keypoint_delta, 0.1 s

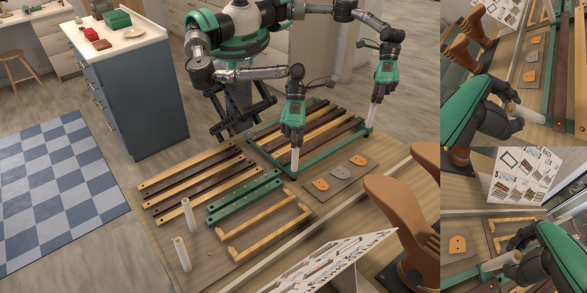R 185 650 761, -1 100 0, -24 0 -97, 21, tips 15 28 124, 24 64 125, 6 65 125, -10 43 56, -22 42 51. L 524 649 975, 1 100 2, 34 -2 94, 21, tips 15 -29 124, 24 -65 125, 6 -66 125, -10 -43 56, -22 -42 51. Base. Camera 839, -7 65 76, 99 11 0

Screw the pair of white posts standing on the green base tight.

R499500500485500511519501491t499495500i500506500m500505500r500498502l500498502 L500500500482501511515501486t500506500i499494500m500495500r500501503l500501502 B500500500
